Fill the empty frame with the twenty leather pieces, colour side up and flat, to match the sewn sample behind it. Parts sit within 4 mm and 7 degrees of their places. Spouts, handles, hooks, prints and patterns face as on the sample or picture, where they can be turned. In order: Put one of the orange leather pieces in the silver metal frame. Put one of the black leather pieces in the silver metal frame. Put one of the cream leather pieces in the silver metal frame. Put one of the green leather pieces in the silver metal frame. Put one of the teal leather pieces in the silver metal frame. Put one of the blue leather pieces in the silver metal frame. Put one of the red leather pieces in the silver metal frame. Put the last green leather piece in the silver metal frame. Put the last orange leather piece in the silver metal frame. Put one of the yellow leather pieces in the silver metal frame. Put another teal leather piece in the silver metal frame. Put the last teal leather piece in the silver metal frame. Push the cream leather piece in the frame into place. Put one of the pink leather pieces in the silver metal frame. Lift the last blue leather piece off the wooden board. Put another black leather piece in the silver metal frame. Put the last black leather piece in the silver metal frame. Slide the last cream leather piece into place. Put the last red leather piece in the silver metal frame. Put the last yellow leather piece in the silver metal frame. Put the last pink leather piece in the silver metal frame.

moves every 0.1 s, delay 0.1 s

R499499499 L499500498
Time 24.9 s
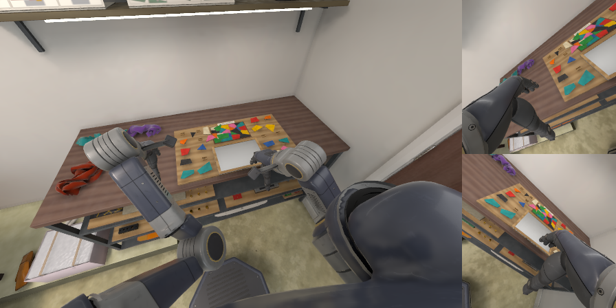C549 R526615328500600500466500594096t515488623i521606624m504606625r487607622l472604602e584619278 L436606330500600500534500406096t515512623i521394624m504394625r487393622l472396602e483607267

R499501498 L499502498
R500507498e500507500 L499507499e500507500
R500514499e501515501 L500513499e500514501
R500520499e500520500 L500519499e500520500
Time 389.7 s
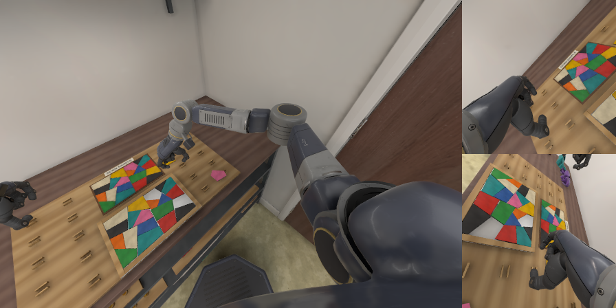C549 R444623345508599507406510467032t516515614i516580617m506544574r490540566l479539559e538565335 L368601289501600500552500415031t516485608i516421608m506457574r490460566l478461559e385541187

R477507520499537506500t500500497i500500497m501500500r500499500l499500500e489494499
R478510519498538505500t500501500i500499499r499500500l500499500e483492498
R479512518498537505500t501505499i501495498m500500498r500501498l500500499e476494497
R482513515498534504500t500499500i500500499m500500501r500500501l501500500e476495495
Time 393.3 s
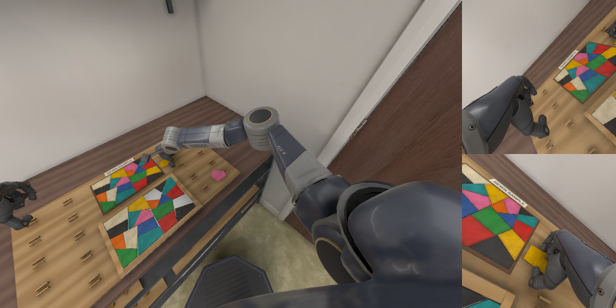C549 R426641360497600497426500567024t517519606i517572608m506544572r490540564l478539558e522566331 L368601289501600500552500415031t516485608i516421608m506457574r490460566l478461559e385541187

hold
R501497499
R502493500
R502491500
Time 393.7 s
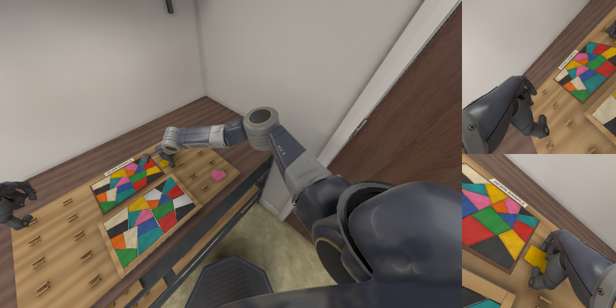C549 R426641359497600497426500567024t517519606i517572607m506544572r490540564l478539557e522566331 L368601289501600500552500415031t516485608i516421608m506457574r490460566l478461559e385541187

R501490499e500492500
R501489499
R501488499
R501490499
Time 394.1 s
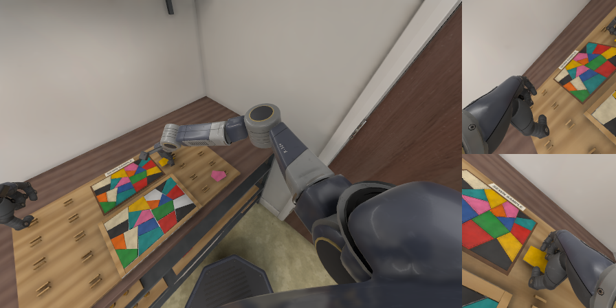C549 R426637360497600497426500567024t517519606i517572607m506544572r490540563l478539557e523563332 L368601289501600500552500415031t516485608i516421608m506457574r490460566l478461559e385541187

R501491499
R501494499
hold
hold
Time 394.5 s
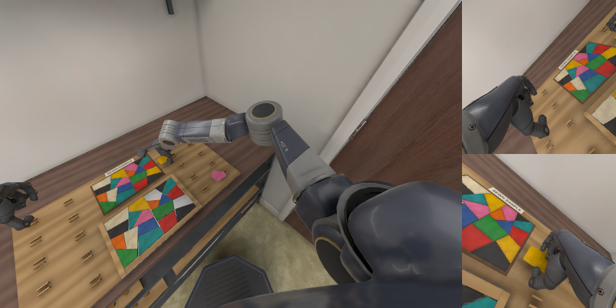C549 R426634360497600497426500567024t517519606i517572607m506544572r490540563l478539557e523562332 L368601289501600500552500415031t516485608i516421608m506457574r490460566l478461559e385541187

hold
R505491494500502501500
R509483487499504501500
R517482473499506501500e516480504
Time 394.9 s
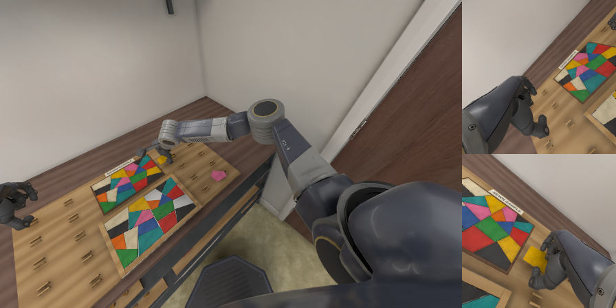C549 R428630357496600496428500569024t517519606i517572607m506544572r490540563l478539557e526559333 L368602289501600500552500415031t516485608i516421608m506457574r490460566l478461559e385541187

R524486459499508502500e520478504
R531492451498509503500e522485504
R533498447497510503500e518494503
R533504445497511503500e512499502
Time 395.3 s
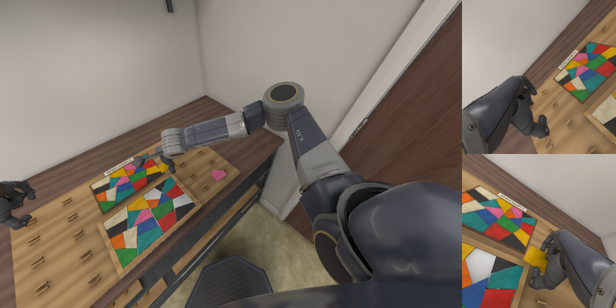C549 R438625340492600495436498577024t517519606i517572607m506544572r490540563l478539557e533552334 L368600289501600500553500415031t516485608i516421608m506457574r490460566l478461559e385541187

R533510445497510502500e506506501
R529513451497509502500e503513501
R524516459498508501500e497518501
R517518472498506501500e494517499
